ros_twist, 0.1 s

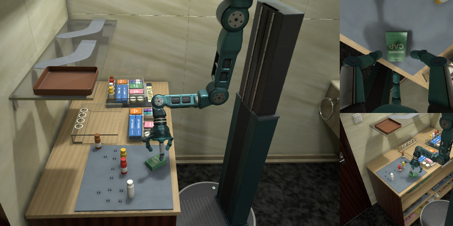R 356 29 77, 0 0 -100, -7 -100 0, 73, tips 0 -45 153, 39 23 152, -39 22 153. Base. Camera 592 1033 1014, -22 -79 -57, -97 24 4

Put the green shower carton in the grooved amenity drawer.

twist: {linear: {x: -0.003, y: 0.004, z: -0.040}, angular: {x: 0.00, y: 0.00, z: 0.00}}
gripper: {position: 0.074}
thumb: {thumb_x: 0.000, thumb_y: 0.000, thumb_z: 0.000}
index: {index_x: 0.000, index_y: 0.000, index_z: 0.000}
middle: {middle_x: 0.000, middle_y: 0.000, middle_z: 0.000}
cmd_vel: {linear: {x: 0.000, y: 0.000}, angular: {z: 0.00}}
